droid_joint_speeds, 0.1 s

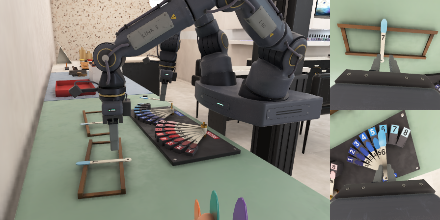R joints -31 33 -19 135 -48 17 80, 328 -145 87, 12 -4 -99, -32 -95 0, 12. L joints 10 60 17 69 -41 59 11, 596 208 62, -1 -1 -100, -19 -98 1, 24. Torso joints 532. Base. Camera 701 833 330, -35 -90 -27, -93 36 1

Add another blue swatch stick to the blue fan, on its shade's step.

[-0.15, 0.07, -0.13, 0.02, -0.06, -0.08, 0.16, 1.00, 0.05, 0.12, -0.02, -0.14, -0.01, -0.02, -0.09, 0.78, -0.001, 0.000, 0.000, 0.00]
